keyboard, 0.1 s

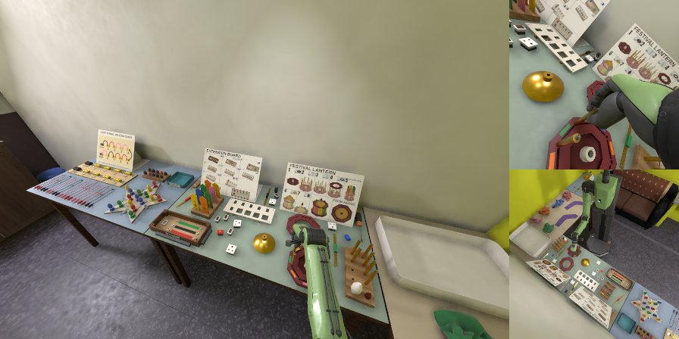R 186 705 433, 0 100 0, 4 0 100, 5, tips 15 35 124, 24 54 125, 6 58 125, -10 43 56. Base. Camera 1609, 0 58 82, 100 0 0

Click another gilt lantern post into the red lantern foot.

> r1 z7 thumb 0 -2 0 index 0 4 0 middle 0 2 0 ring 0 0 1
